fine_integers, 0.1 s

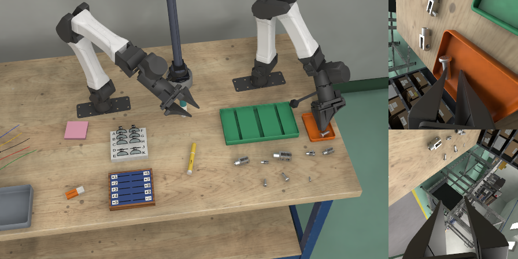R 322 -8 214, 57 64 -51, -24 72 65, 34. L 339 445 21, 67 11 -73, -72 -10 -68, 20. Camera 1292 -172 1394, -60 10 -79, 20 98 -2
32193,-764,21393,33,22780,9718,3428,33850,44476,2135,-18805,16300,-6258,1963

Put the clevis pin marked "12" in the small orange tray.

32197,-749,21412,28,22756,9735,3428,33419,44378,2207,-19063,16306,-6055,1972
